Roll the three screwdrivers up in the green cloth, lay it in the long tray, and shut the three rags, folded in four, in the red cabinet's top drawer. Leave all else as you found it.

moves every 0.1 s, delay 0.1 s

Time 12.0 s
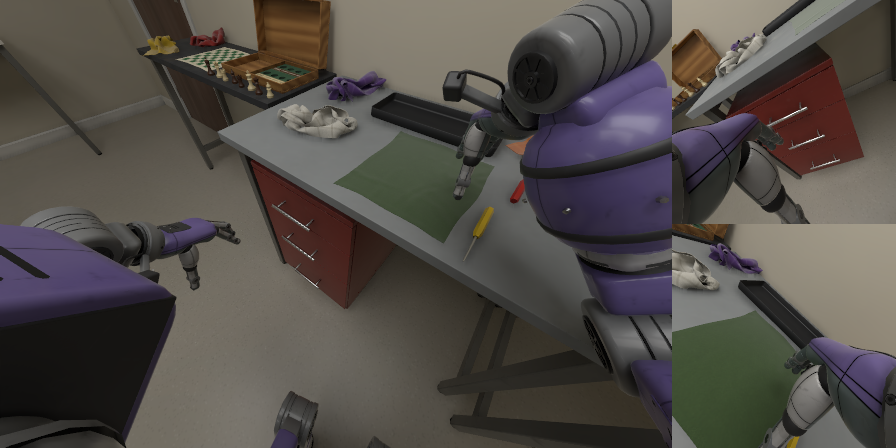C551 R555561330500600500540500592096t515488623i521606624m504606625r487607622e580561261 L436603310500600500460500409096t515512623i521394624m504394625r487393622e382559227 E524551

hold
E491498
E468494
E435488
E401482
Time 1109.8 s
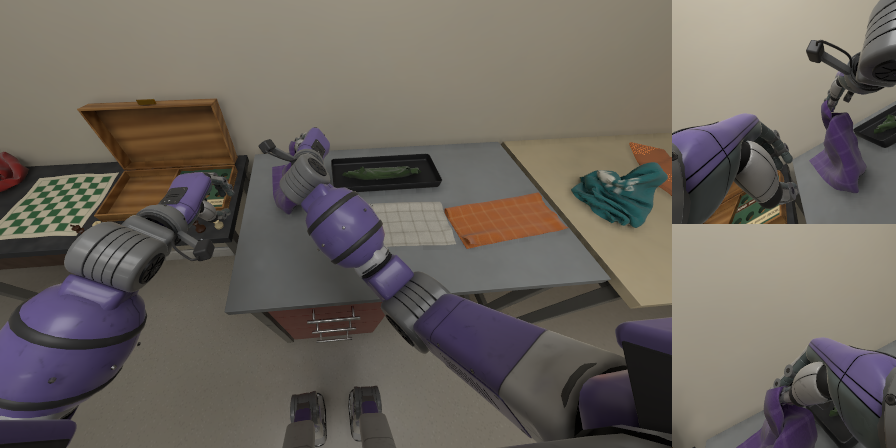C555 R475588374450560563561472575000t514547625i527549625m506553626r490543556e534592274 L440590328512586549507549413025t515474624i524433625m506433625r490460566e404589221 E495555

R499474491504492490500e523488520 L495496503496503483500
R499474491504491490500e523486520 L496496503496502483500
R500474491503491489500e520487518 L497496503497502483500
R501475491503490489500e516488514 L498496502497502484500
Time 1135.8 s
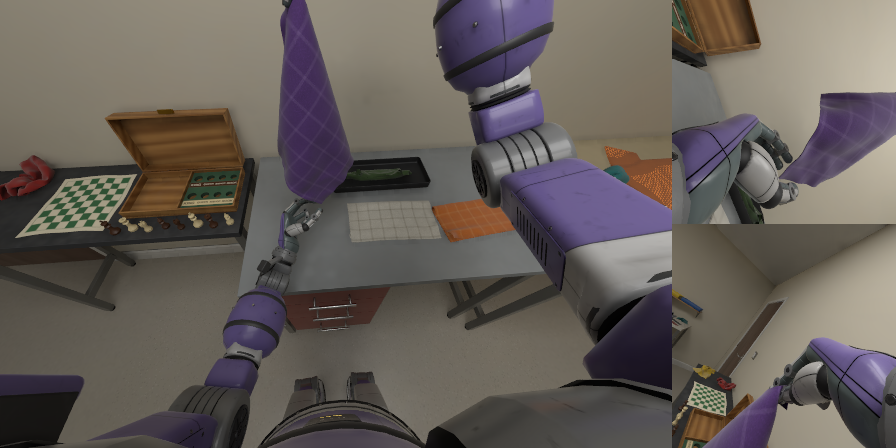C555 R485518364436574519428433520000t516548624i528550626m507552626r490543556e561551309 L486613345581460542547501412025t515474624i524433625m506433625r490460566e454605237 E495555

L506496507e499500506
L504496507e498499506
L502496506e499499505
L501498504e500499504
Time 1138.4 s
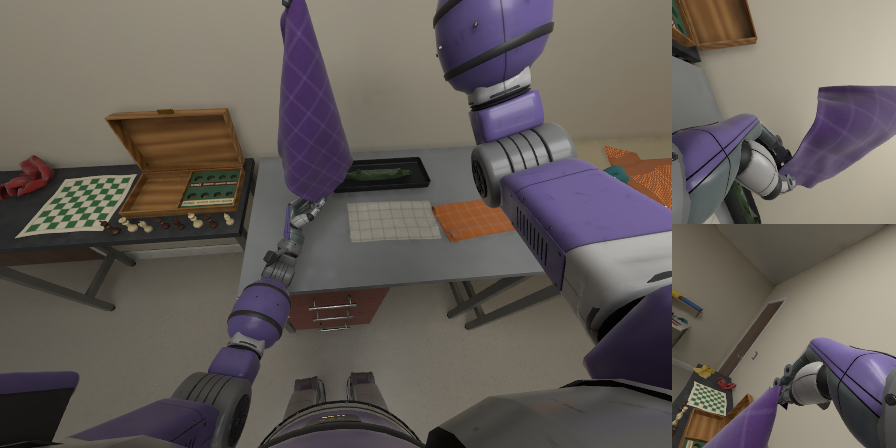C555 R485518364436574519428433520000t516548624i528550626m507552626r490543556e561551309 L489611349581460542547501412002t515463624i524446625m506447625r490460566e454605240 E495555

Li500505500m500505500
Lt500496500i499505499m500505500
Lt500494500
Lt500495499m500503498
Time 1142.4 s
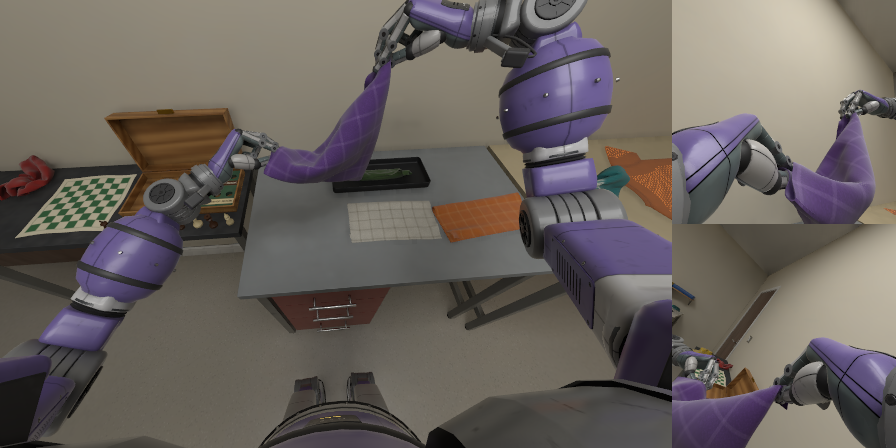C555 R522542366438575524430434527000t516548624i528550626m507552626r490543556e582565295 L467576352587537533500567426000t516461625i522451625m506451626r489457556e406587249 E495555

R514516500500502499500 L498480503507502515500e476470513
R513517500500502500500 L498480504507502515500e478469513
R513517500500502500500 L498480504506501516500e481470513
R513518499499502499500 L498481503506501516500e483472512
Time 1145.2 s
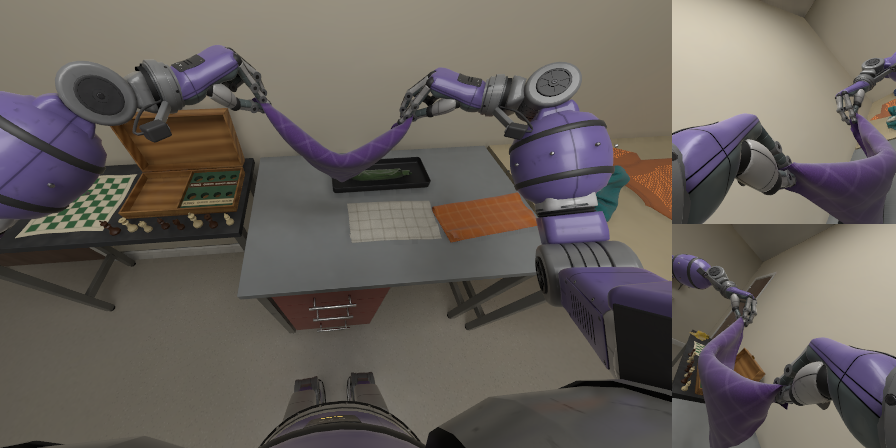C555 R538565365442577528431436533000t516548624i528550626m507552626r490543556e589576281 L465552357548575546446566448000t516461625i522451625m506451626r489457556e388554265 E495555

hold
R496507499497502502500 L500499500501502500500
R491515499493503505500 L501498500501504500500
R488524499489504507500 L502498500500505500500
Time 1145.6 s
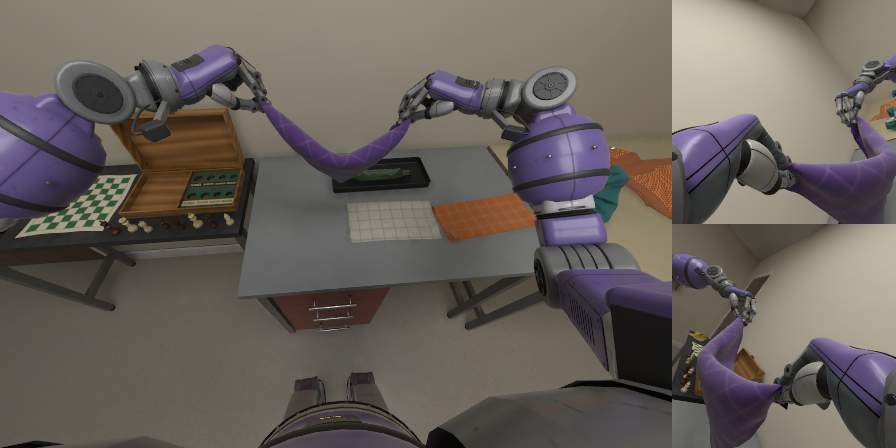C555 R536566365441576527433435536000t516548624i528550626m507552626r490543556e588577280 L465552357549574546445567450000t516461625i522451625m506451626r489457556e388554265 E495555

R486528499488505508500 L503498500500506500500
R484531498487506508500 L503498500500506500500
R484530498487506508500 L503498500499507500500
R484530498486506509500 L503497500500507500500
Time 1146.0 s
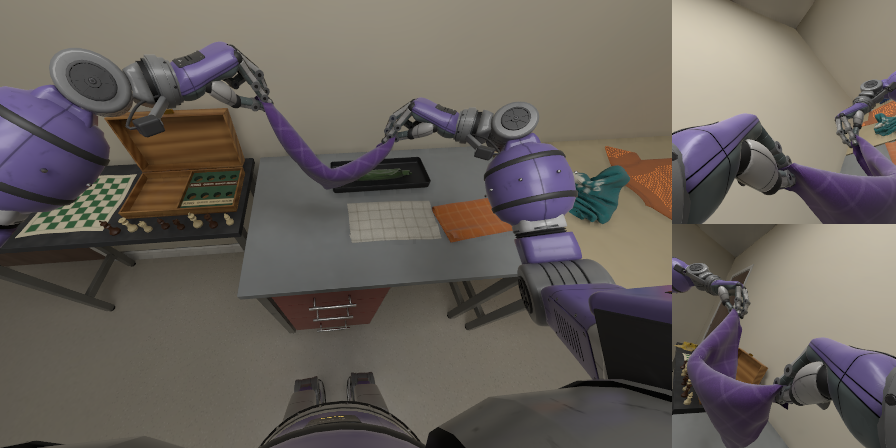C555 R530578364434573518444436552000t516548624i528550626m507552626r490543556e584583277 L466551357552574542441567455000t516461625i522451625m506451626r489457556e389555267 E495555

R485531498486506509500 L503497501500507500500
R485530498487506508500 L503498500500506500500
R484532497487506508500 L503497500500507500500
R484530497487505509500 L503498500500507500500
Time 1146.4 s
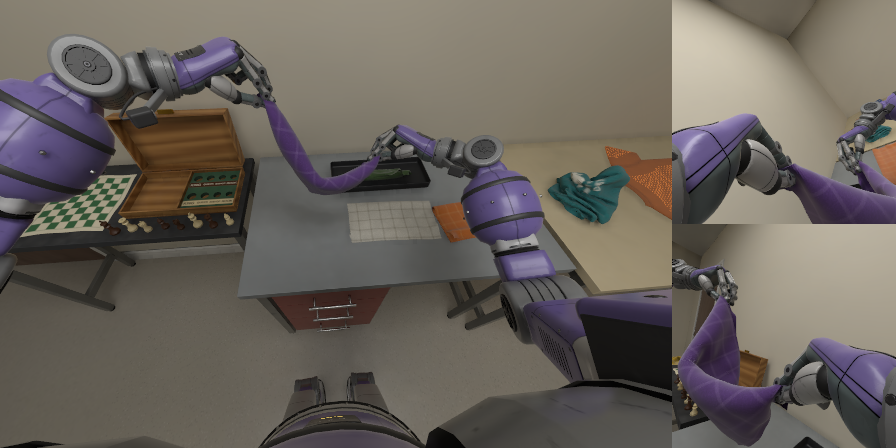C555 R523591363426567510457442569000t516547624i528550626m507552626r490543556e579589272 L468550357556574536437567461000t516461625i522451625m506451626r489457556e392556270 E495555

R485531498487505509500 L503498500500507500500
R484531498487506508500 L503497500500507500500
R485530498487506508500 L503497500500506500500
R488524498490505507500 L502498500500505500500
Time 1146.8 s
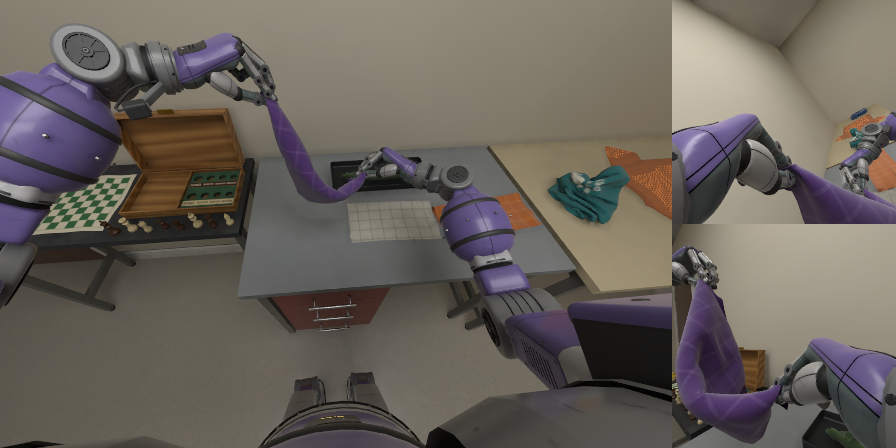C555 R516603361419558504470452582000t515547624i528550626m507552626r490543556e573594268 L469549356560574530433567468000t516461625i522451625m506451626r489457556e395557274 E495555

R491518498492503505500i491484493 L502499500500504500500
R495509499496502502500
hold
Ri493482492 L500500500
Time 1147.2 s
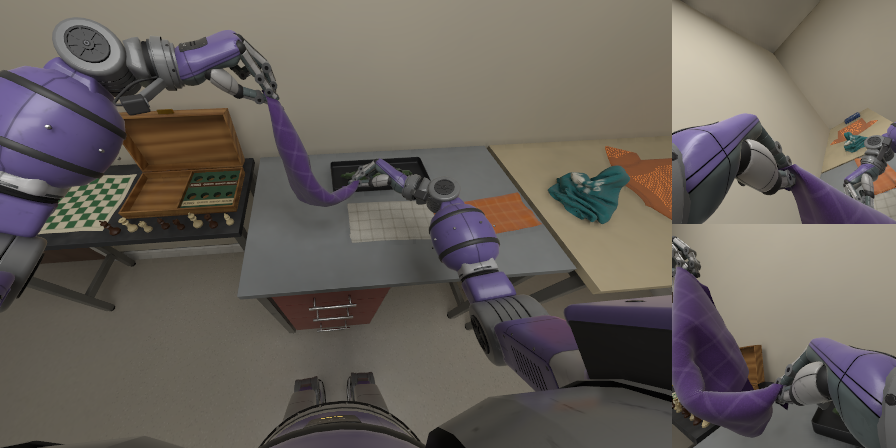C555 R513610361415553502476458588000t515547624i525552626m506552627r490543556e569596266 L470549356561574527432567471000t516461625i522451625m506451626r489457556e397557276 E495555

hold
hold
hold
hold
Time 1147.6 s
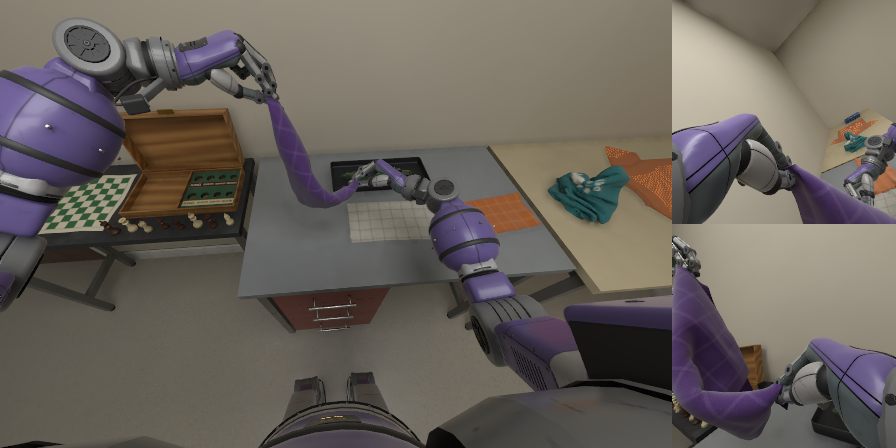C555 R513610361415553503476458588000t515547624i526551626m506552627r490543556e569596266 L470549356561574527432567471000t516461625i522451625m506451626r489457556e397557276 E495555

R501499499498500501500t503524489i494486494m499489493r500500501 L500500500500503500500
R501498499496501502500t501503497i497499498m500500496r500499504 L500499500500505500500e503496505
R501497498495502503500t500485500i499513501m500511499r500498508 L501499501500506501500
R502496497495503504500t500481500i498514500m499514499r500499507 L501499500500508501500
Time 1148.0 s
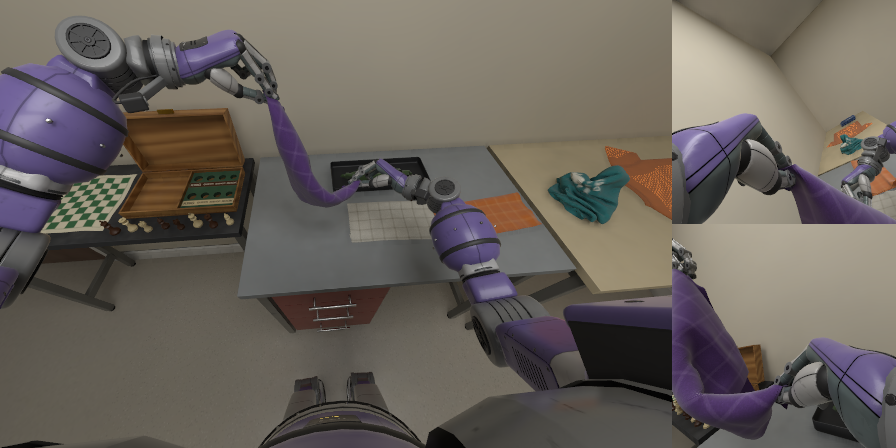C555 R513609360414552502478461589000t516547624i526554626m507555625r490542559e569596266 L470548356562574524430567474000t516461625i522451625m506451626r489457556e398557277 E495555

R502497496494503504500t499477500i499515499m499514500r500499505e506500495 L501500500499509500500
R502496497494502504500t499488500i498506499m500506500r500499503 L501499501500509500500
R502495497494502504500t500496500 L501499501500509500500
R502496497493503504500 L501500501500509500500
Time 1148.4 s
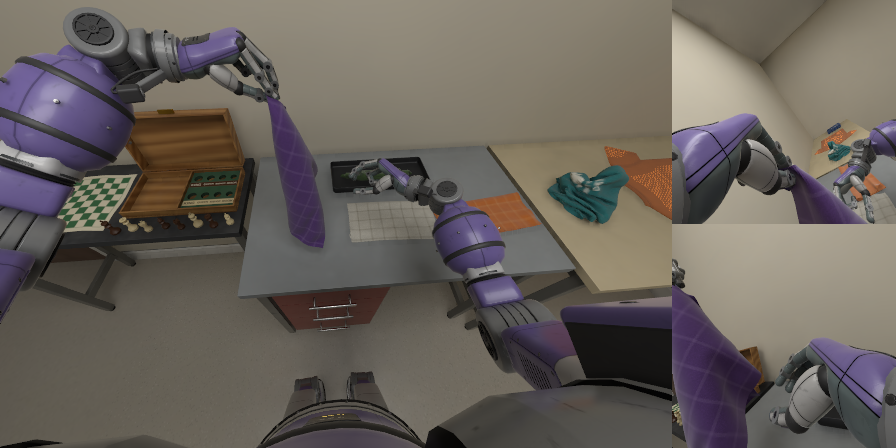C555 R514607359412547501483468593029t515525624i524568625m506569625r490540566e571596264 L470548357564575516427566483000t516461625i522451625m506451626r489457556e401555282 E495555

R502496497494503504500i500499500m500499500 L501499500500509500500t503470486
R501496496494502504500 L501499500500508500500
R501496496494503505500 L501500500500509500500
R502496497494503504500 L501499501500509501500
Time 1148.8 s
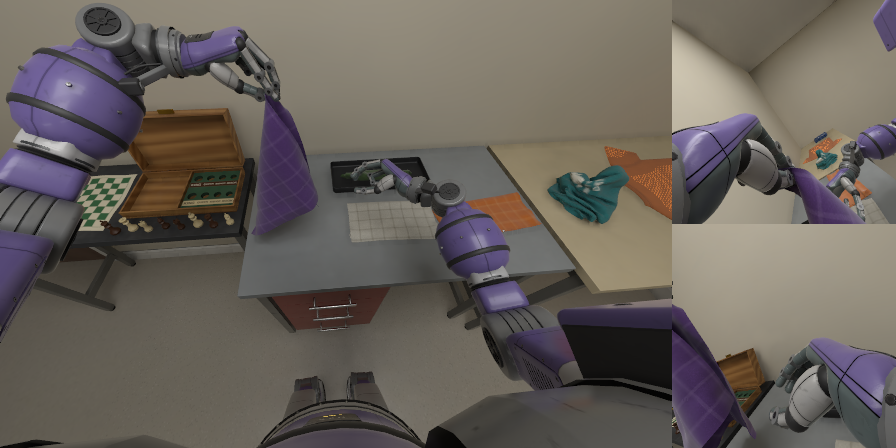C555 R514605358409541500489476596027t515526624i524567625m506567625r490540566e572597262 L471548356566574508426567492000t516461625i522451625m506452626r489457556e406554286 E495555

R502496497494503504500 L501500501499509501500
R502495497494502504500 L502499500500509500500
R501497496494502504500 L502500501500508500500
R501496496494502504500 L501499501500508501500
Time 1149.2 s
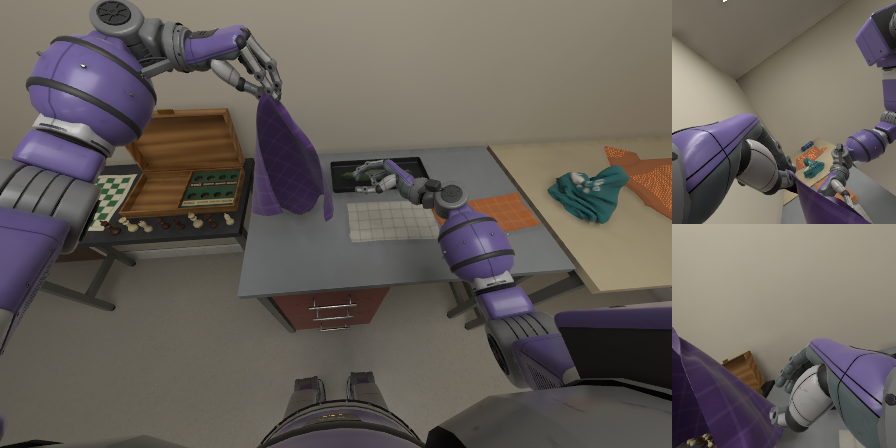C555 R515603356407536500494484599027t515526624i524567625m506567625r490540566e574597260 L471548356567575499426567502000t516461625i522451625m506452625r489457556e411550292 E495555

R502496496494503504500 L501499500500509501500
R502495497494503504500 L501499500500509500500
R502496497493503504500 L502500501500509500500
R502496497494502504500 L502499501500508500500
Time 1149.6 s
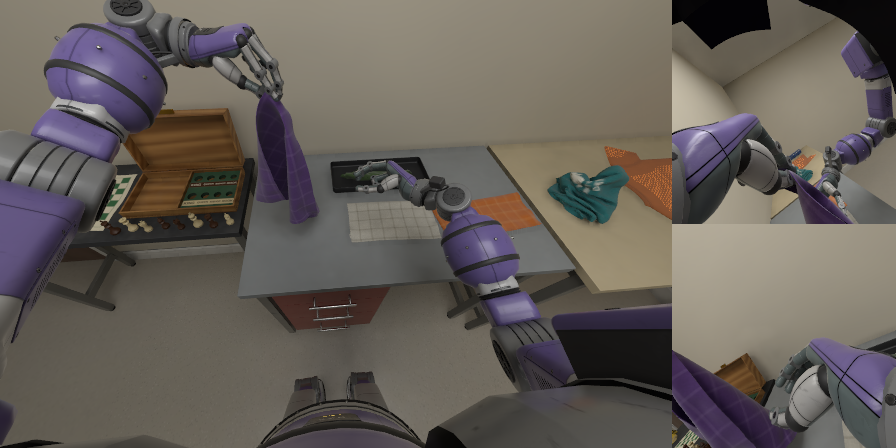C555 R515601355405530501499493600027t515526624i524567625m506567625r490540566e575597258 L472548356566575490426567512000t516461625i522451625m506452625r489457556e418546296 E495555

R501497497495502504500 L502499500500507500500
R500498498496501503500 L501499499500505501500
R500499499 L500499500500503501500
L500500500
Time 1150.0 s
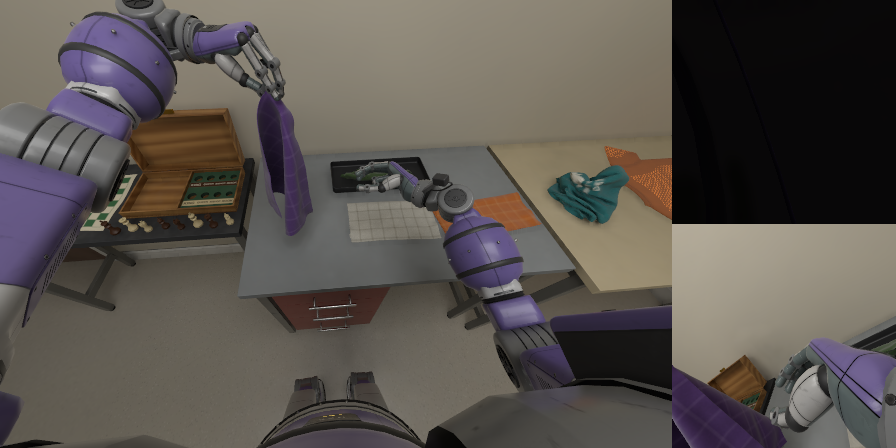C555 R516600354403526501501500600027t515526624i524567625m506567625r490540566e576597256 L472547356564575484427566518000t516461625i522451625m506452625r489457556e424541300 E495555

hold
hold
hold
hold
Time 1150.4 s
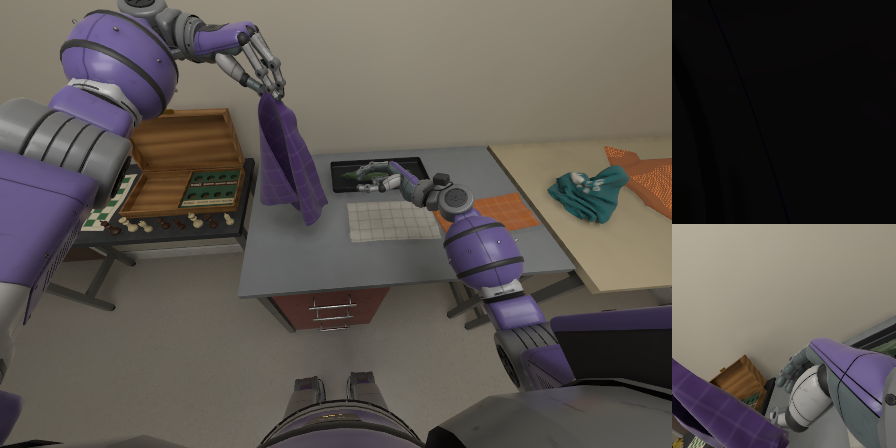C555 R516600354403526501501500600027t515526624i524567625m506567625r490540566e576597256 L472548356564575484427566519000t516461625i522451625m506452625r489457556e425540301 E495555

hold
hold
hold
hold
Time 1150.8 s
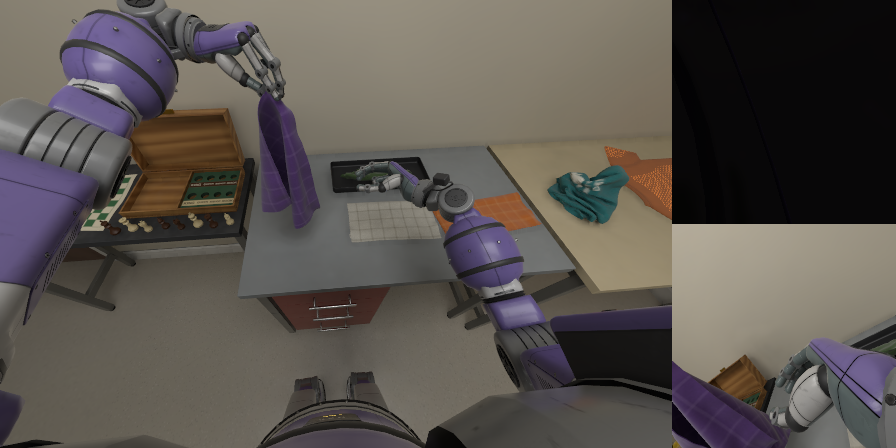C555 R516600354403526501501500600027t515526624i524567625m506567625r490540566e576597256 L472548356564575484427566519000t516461625i522451625m506452625r489457556e425540301 E495555

hold
hold
hold
hold
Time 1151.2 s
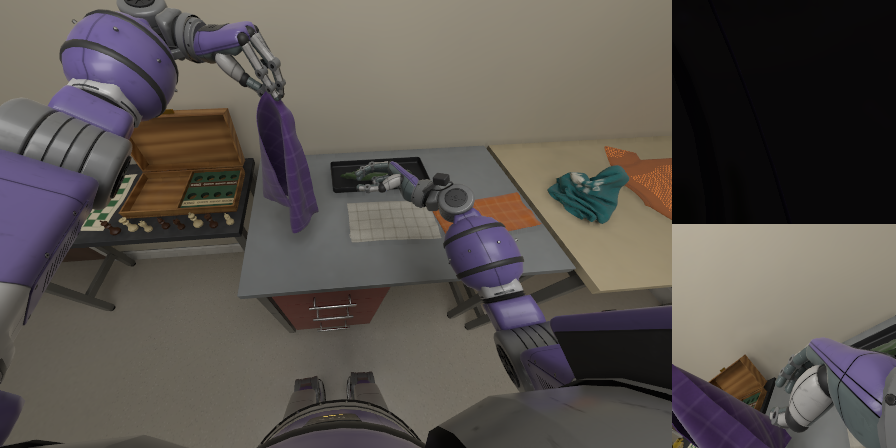C555 R516600354403526501501500600027t515526624i524567625m506567625r490540566e576597256 L472548356564575484427566519000t516461625i522451625m506452625r489457556e425540301 E495555

hold
hold
hold
hold
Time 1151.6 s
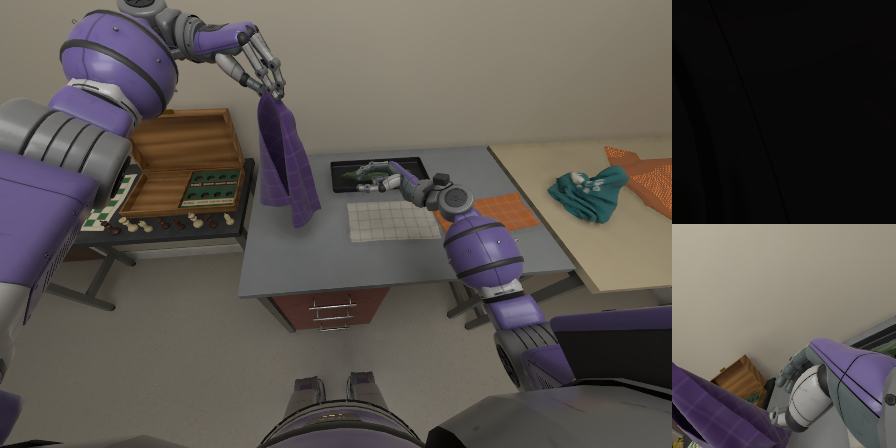C555 R516600354403526501501500600027t515526624i524567625m506567625r490540566e576597256 L472548356564575484427566519000t516461625i522451625m506452625r489457556e425540301 E495555

hold
hold
hold
hold
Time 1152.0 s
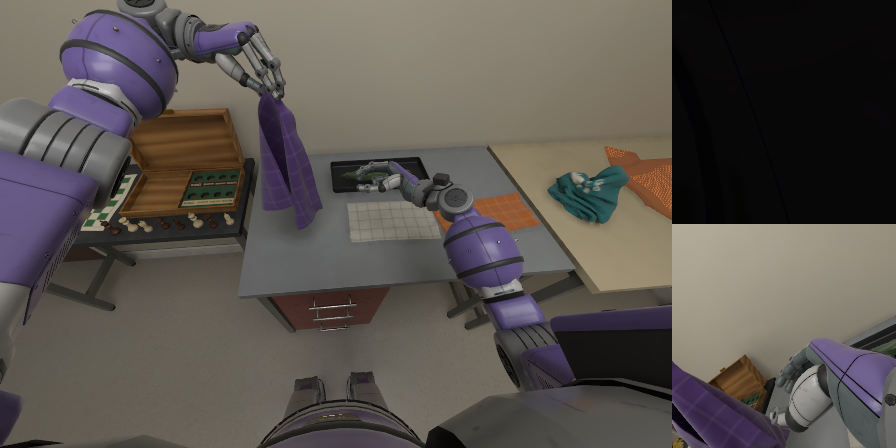C555 R516600354403526501501500600027t515526624i524567625m506567625r490540566e576597256 L472548356564575484427566519000t516461625i522451625m506452625r489457556e425540301 E495555

hold
hold
hold
hold
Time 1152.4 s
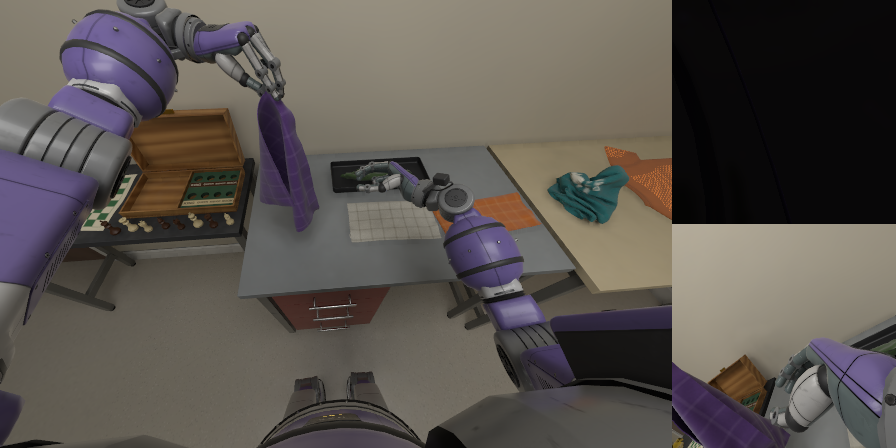C555 R516600354403526501501500600027t515526624i524567625m506567625r490540566e576597256 L472548356564575484427566519000t516461625i522451625m506452625r489457556e425540301 E495555

hold
hold
hold
hold
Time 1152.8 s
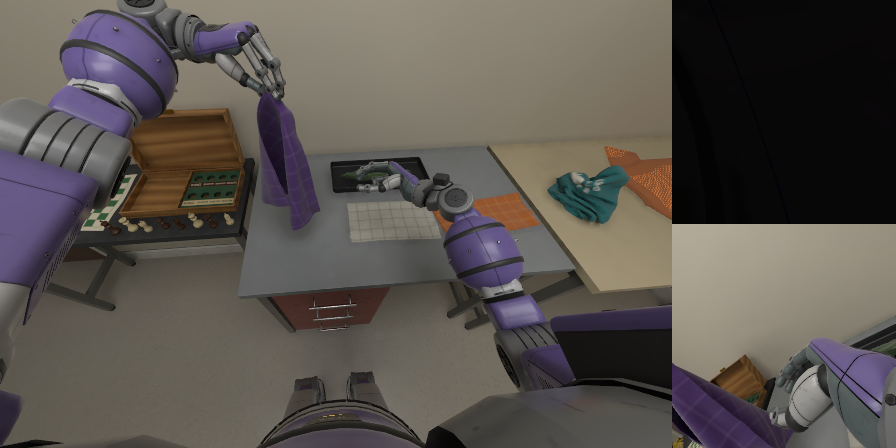C555 R516600354403526501501500600027t515526624i524567625m506567625r490540566e576597256 L472548356564575484427566519000t516461625i522451625m506452625r489457556e425540301 E495555

hold
hold
hold
hold
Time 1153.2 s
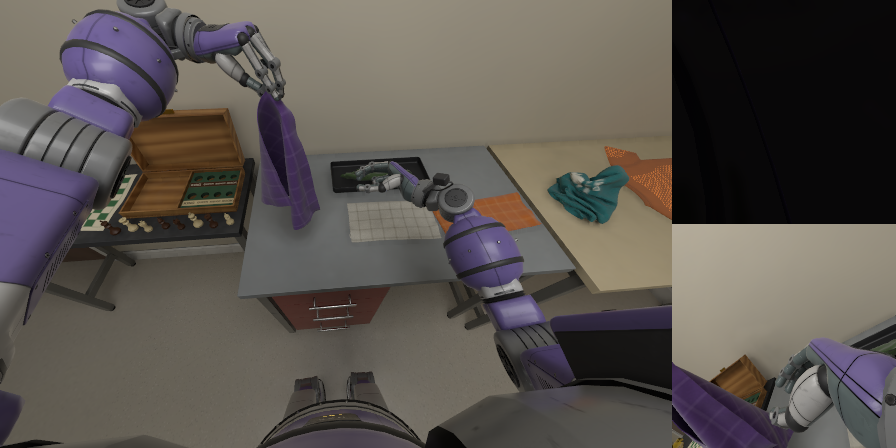C555 R516600354403526501501500600027t515526624i524567625m506567625r490540566e576597256 L472548356564575484427566519000t516461625i522451625m506452625r489457556e425540301 E495555

hold
hold
hold
hold
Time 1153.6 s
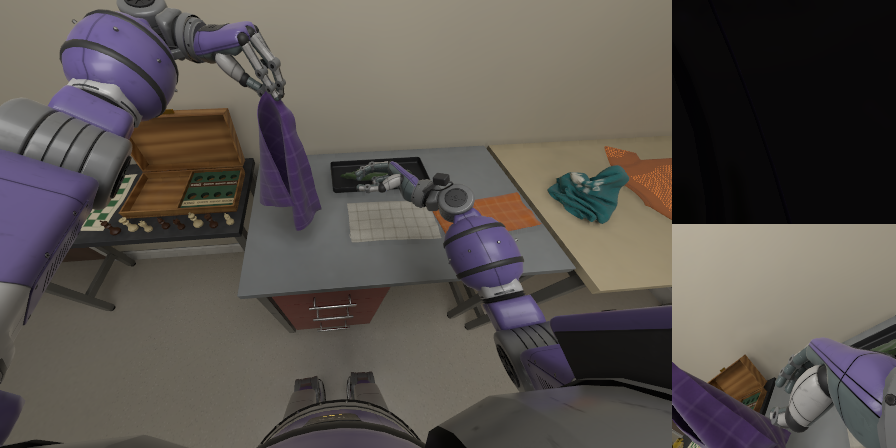C555 R516600354403526501501500600027t515526624i524567625m506567625r490540566e576597256 L472548356564575484427566519000t516461625i522451625m506452625r489457556e425540301 E495555

hold
hold
hold
hold
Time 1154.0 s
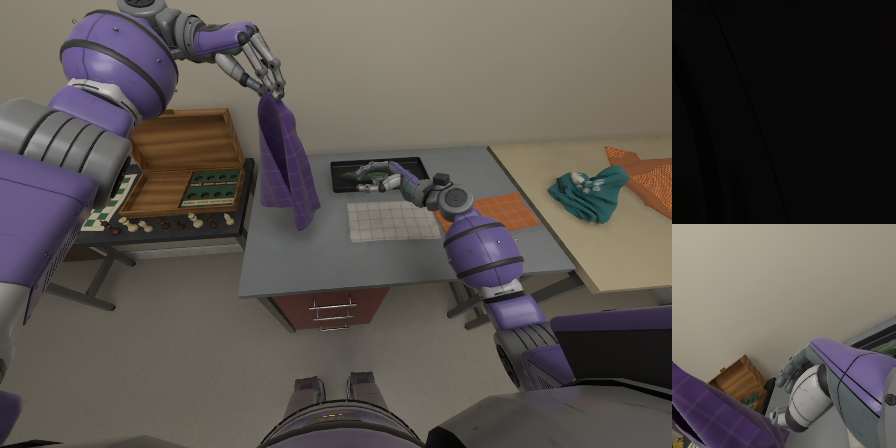C555 R516600354403526501501500600027t515526624i524567625m506567625r490540566e576597256 L472548356564575484427566519000t516461625i522451625m506452625r489457556e425540301 E495555

hold
hold
hold
hold
